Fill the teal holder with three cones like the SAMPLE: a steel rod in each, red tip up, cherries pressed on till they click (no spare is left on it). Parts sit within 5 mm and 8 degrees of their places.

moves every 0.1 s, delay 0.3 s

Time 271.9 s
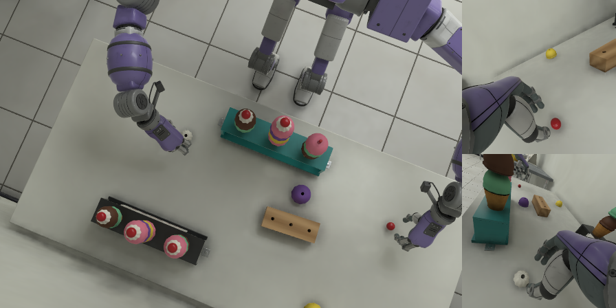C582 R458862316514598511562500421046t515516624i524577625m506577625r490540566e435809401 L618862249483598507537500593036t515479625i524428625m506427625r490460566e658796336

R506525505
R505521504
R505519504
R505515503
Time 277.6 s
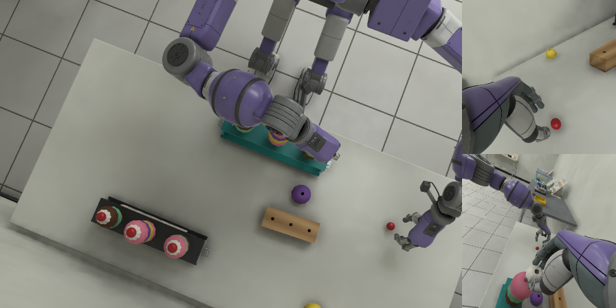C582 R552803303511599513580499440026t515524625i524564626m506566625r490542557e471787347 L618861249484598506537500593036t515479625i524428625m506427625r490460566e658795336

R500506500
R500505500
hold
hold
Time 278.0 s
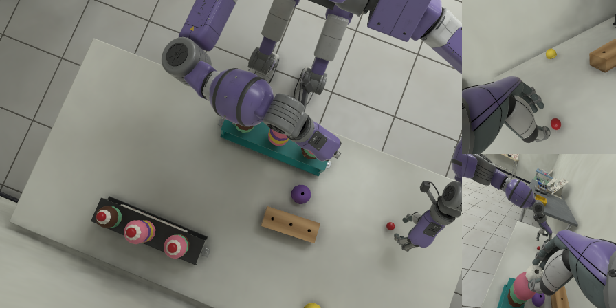C582 R552805303511599513580499440026t515524625i524564626m506566625r490542557e470788348 L618861249484598506537500593036t515479625i524428625m506427625r490460566e658795336

hold
R500507500
R501513500
R501514500
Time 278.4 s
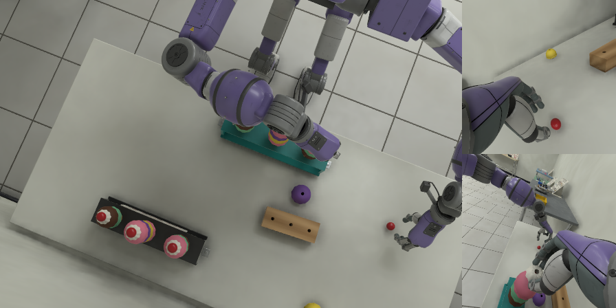C582 R552806303511599513580499440026t515524625i524564626m506566625r490542557e470789348 L618861249484598506537500593036t515479625i524428625m506427625r490460566e658795336

R500510499t501507499i499495499m500499500
R500506500t500502500i500498500
Rt500499500i500501500m500501500
R500501500t500499500i500501500m500501500
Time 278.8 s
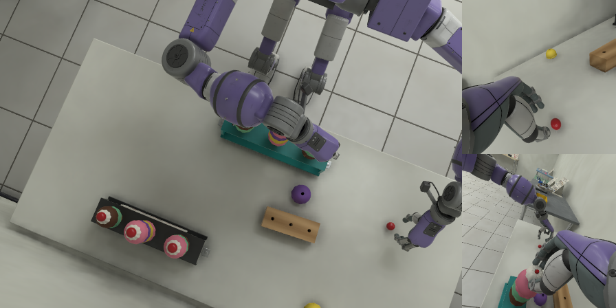C582 R552810303511598514580499440026t515524625i524564626m506566625r490542557e470791348 L618861249484598506537500593036t515479625i524428625m506427625r490460566e658795336

Rt500498500i500502500m500502500
Rt500498500i500503500m500503500
Rt500495500i500507500m500506500r500499501
Rt500495499i500509499m500507500r500499505
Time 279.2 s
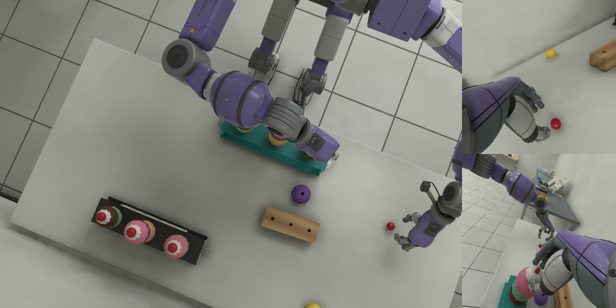C582 R552812303511598513580499440029t515522625i524566626m506567625r490542557e470792348 L618861249484598506537500593036t515479625i524428625m506427625r490460566e658795336

Rt500498499r500498506
Rm500503500r500499506
Ri500501500
Rr500500502
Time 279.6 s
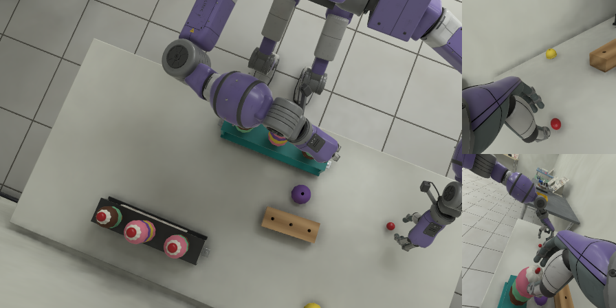C582 R552812303511598513580499440041t515517625i524574626m506573625r490541560e470792348 L618861249484598506537500593036t515479625i524428625m506427625r490460566e658795336

hold
Rr500500501
hold
R500498500
R499485499500501500500
R495473497500502500500t500497500i500503500m500503500
R482474488501506499500t500492500i500508500m500509500
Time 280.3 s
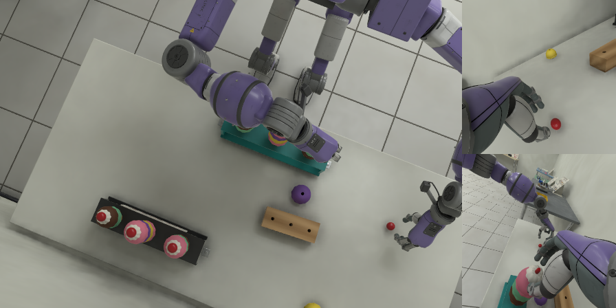C582 R552812303511598513580499440043t515518624i524576625m506575625r490540566e470792348 L618861249484598506537500593036t515479625i524428625m506427625r490460566e658795336

R467482480502511498500t500492500i500508500
R456492478502514498500
R451498482502515499500
R448500487502516498500e472501519
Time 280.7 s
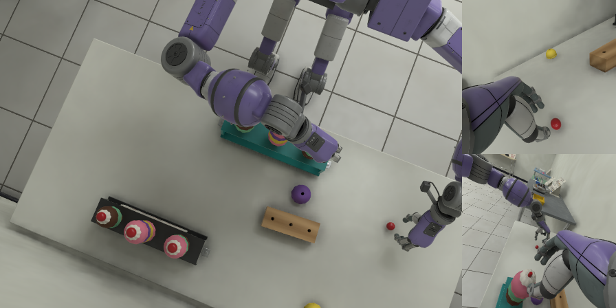C582 R549803301512598513577499437049t515515624i524579625m506579626r490540566e469788348 L618861249483598506537500593036t515479625i524428625m506427625r490460566e658795336

R446501492502516498500e470499522
R446501497502515498500
R446501501501515498500
R446501506501515498500
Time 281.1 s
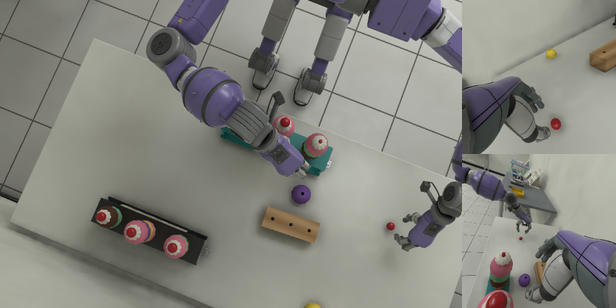C582 R530801294518598513562499422059t515510624i524584625m506584625r490540566e460787354 L618861249483598506537500593036t515479625i524428625m506427625r490460566e658795336

R446501510501515498500
R448501513502515498500
R448501516502516498500
R450501519501515498500e476499540
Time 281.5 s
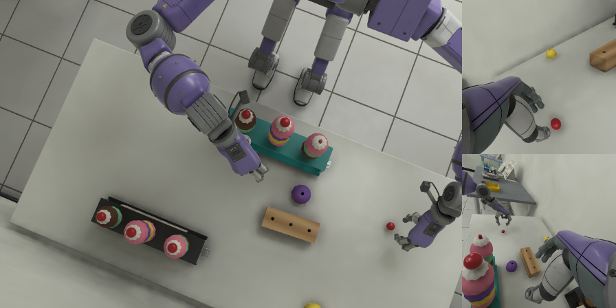C582 R507802294524597510543499410059t515510624i524584625m506584625r490540566e447789366 L618861249483598506537500593036t515479625i524428625m506427625r490460566e658795336

R451501522501515498500
R451501525501515497500
R454501527501514497500
R460501525500513498500
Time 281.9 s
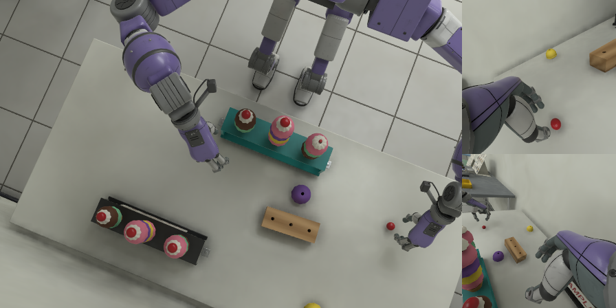C582 R486802301529596506522500403059t515510624i524584625m506584625r490540566e437790381 L618861249483598506537500593036t515479625i524428625m506427625r490460566e658795336

R471500519500510498500
R483500511
R495500503501502500500
hold
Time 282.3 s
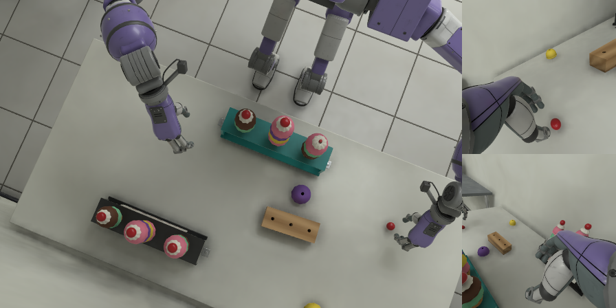C582 R467802311533594500501499400059t515510624i524584625m506584625r490540566e430789400 L618861249483598506537500593036t515479625i524428625m506427625r490460566e658795336

hold
L497510501
L493520502
L491525503
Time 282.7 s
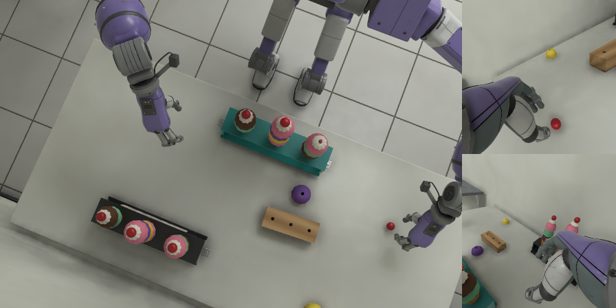C582 R463802314534594499496500400059t515510624i524584625m506584625r490540566e429789404 L618861249484598506537500593036t515479625i524428625m506427625r490460566e658795336

L493521502
L494518502
L495515502
L497510502
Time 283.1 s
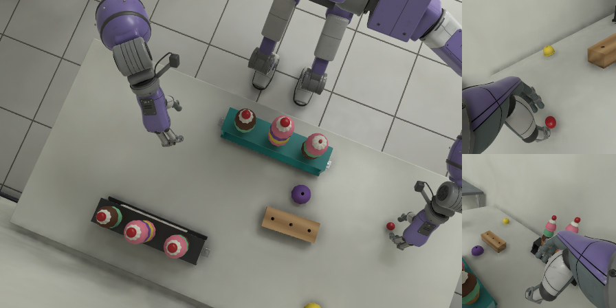C582 R463802314534594499496500400059t515510624i524584625m506584625r490540566e429789404 L616868250484598506537500593036t515479625i524428625m506427625r490460566e657798335

hold
hold
Lt500497500i500503500m500503500
Lt500495500i500505500m500505500
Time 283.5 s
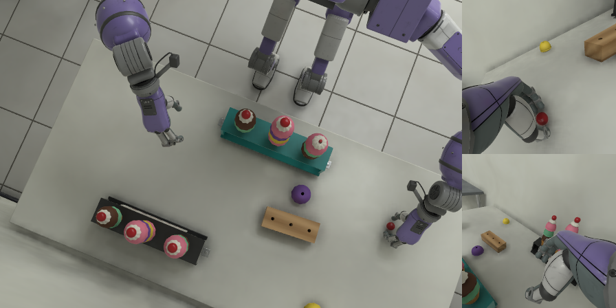C582 R463802314534594499496500400059t515510624i524584625m506584625r490540566e429789404 L614874250484598506537500593036t515479625i524428625m506427625r490460566e655801335

Lt500495500i500505500m500505500
Lt500495500i500505500m500505500
Lt500495500i500505500m500505500
Lt500495500i500505500m500505500
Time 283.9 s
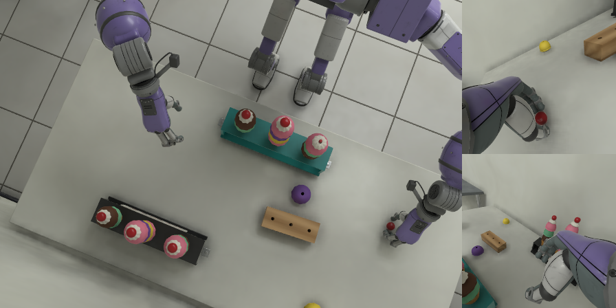C582 R463802314534594499496500400059t515510624i524584625m506584625r490540566e429789404 L614874251484598506537500593029t515475625i524431625m506431626r490460566e655801335

Lt500495500i500506500m500505500
Lt500499499i500501499m500501499
Lt500494498i499502499m500502498r500500499
Lt501489497i499504499m500504498r500500497
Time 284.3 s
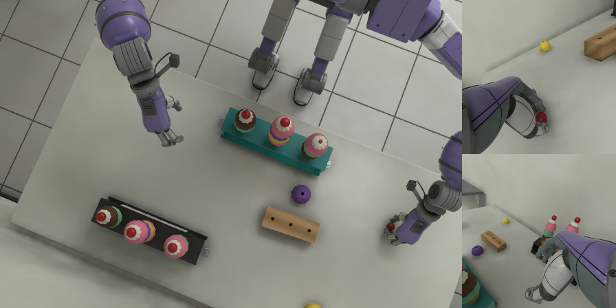C582 R463802314534594499496500400059t515510624i524584625m506584625r490540566e429789404 L614874251484598506537500593020t515471625i524437626m506436626r490460566e655801335

L500498500t501488496i499505498m500505498
L499485500500501499500t501489497i499506498r500500497
L497470502500502499500t501489497i499506498m500506498r500500497
L489461508500505500500r500500497
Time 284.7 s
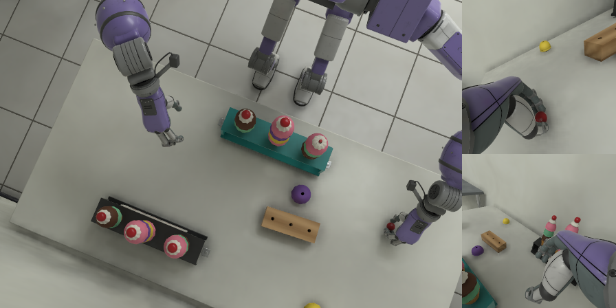C582 R463802314534594499496500400059t515510624i524584625m506584625r490540566e429789404 L614874251484598506537500593018t515470624i524437626m506436625r490460565e655801335

L479458515500510500500r500500497
L471461521501514500500
L467463524501516501500r500499497
L465465526501517501500
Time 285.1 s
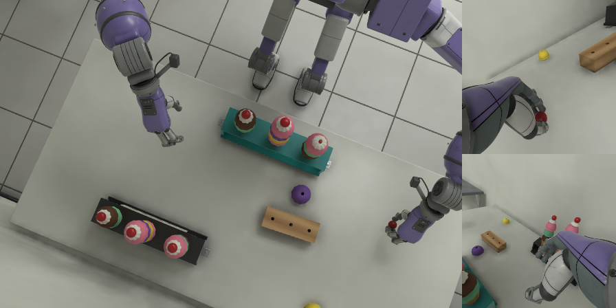C582 R463802314534594499496500400059t515510624i524584625m506584625r490540566e429789404 L611862253485599507542500591018t515470624i524438625m506437625r490460561e658796336

L464464526500518500500
L464465526500518500500r500499498
L464465526501517501500
L463465527501518501500e494499491
